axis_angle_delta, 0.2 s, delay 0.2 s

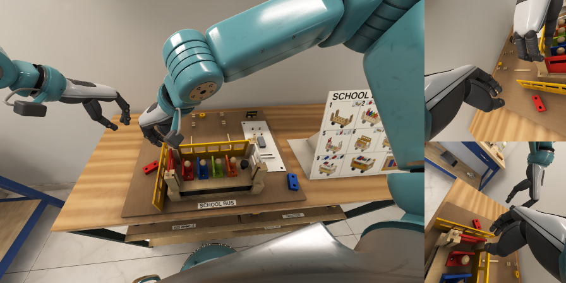R 410 24 198, 4 -8 -100, 61 79 -4, 29, tips 15 25 124, 24 69 126, 6 69 125. L 507 146 214, 1 0 -100, -65 76 -1, 14, tips 15 -32 125, 24 -62 126, 6 -61 125. Base. Head -16 50. Camera 152 -22 483, 62 -18 -77, -28 -96 0

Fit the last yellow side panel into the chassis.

right position: 0.2 4.7 -2.7; rotation: 0.03 0.19 0.98 24.7; gripper: 2.9; thumb: 0.0 0.0 0.0; index: 0.0 0.0 0.0; middle: 0.0 0.0 0.0
left position: 0.0 0.0 0.0; gripper: 1.4; thumb: 0.0 0.0 0.0; index: 0.0 0.0 0.0; middle: 0.0 0.0 0.0
base: 0.0 0.0 0.0
head: 0.1 -0.1
